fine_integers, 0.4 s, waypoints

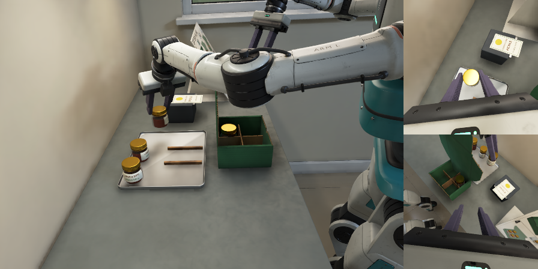R 477 -177 220, 21 45 -87, 90 -43 0, 45. L 713 95 126, 43 -33 -84, -60 -80 0, 48. Base. Camera 200 795 523, 39 -77 -51, -90 -43 -5
47731,-17702,22004,-23592,-14985,-6322,4472,71337,9529,12585,27041,-9014,8003,4821,0,0,0

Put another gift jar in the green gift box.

47698,-17698,22019,-23596,-14986,-6326,4472,65701,767,24796,27903,-7051,8119,3827,-7,0,1
